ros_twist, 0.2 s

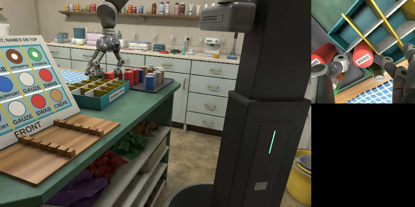R 377 522 895, -1 0 -100, -35 94 0, 41, tips 0 -34 175, 30 95 176, 0 31 177, -30 98 175. Base. Camera -705 506 1109, 93 -19 -33, -19 -98 5

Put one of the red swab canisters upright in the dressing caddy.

twist: {linear: {x: 0.001, y: -0.003, z: -0.019}, angular: {x: 0.00, y: 0.00, z: 0.00}}
gripper: {position: 0.027}
thumb: {thumb_x: 0.000, thumb_y: 0.000, thumb_z: 0.000}
index: {index_x: 0.000, index_y: 0.000, index_z: 0.000}
middle: {middle_x: 0.000, middle_y: 0.000, middle_z: 0.000}
ring: {ring_x: 0.000, ring_y: 0.000, ring_z: 0.000}
cmd_vel: {linear: {x: 0.000, y: 0.000}, angular: {z: 0.00}}
